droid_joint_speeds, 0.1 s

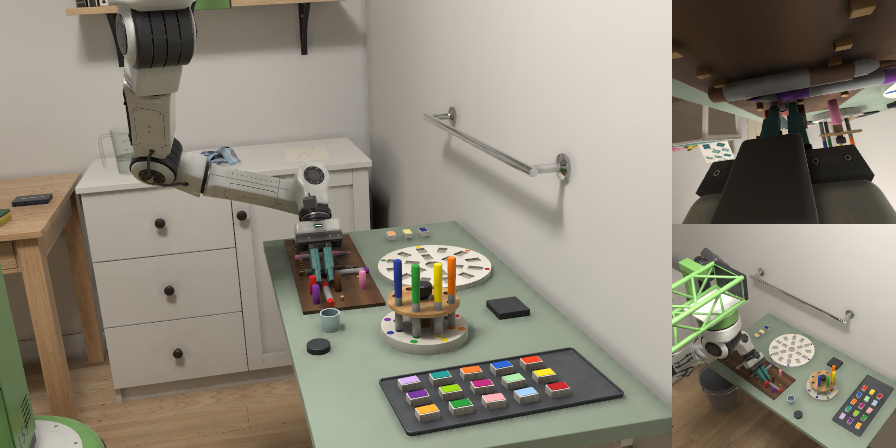R joints -108 47 117 94 -89 -77 -79, 595 59 787, -3 -71 -71, 100 -3 0, 14. Torso joints 487. Base. Camera 402 -1222 1334, 16 93 -32, 98 -19 -5

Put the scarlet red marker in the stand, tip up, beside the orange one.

[0.00, 0.00, 0.00, 0.00, 0.00, 0.00, 0.00, 1.00, 0.000, 0.000, 0.000, 0.00]
